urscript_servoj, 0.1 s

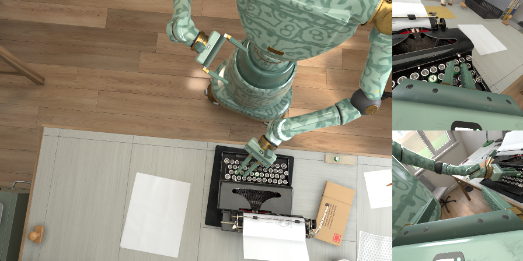R joints -14 30 3 138 -108 84 -66, 275 -112 283, 12 96 -26, 95 -19 -27, 110. L joints 35 22 -65 85 148 44 57, 569 60 92, 85 -28 -45, -32 -95 0, 17. Torso joints 376. Base. Camera 709 -72 1384, -16 -7 -98, -38 92 0
servoj([-0.2448, 0.5290, 0.0519, 2.4120, -1.8936, 1.4683, -1.1509]) # right
rq_move(0) # right
servoj([0.6193, 0.3914, -1.1331, 1.4823, 2.5901, 0.7737, 0.9967]) # left
rq_move(216) # left
set_torso([0.376])
set_base([0.000, 0.000, 0.0000])

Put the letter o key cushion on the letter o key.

servoj([0.6805, 0.4027, -1.1805, 1.4910, 2.7178, 0.8296, 0.9197]) # left
rq_move(223) # left
set_base([0.000, 0.000, -0.0001])
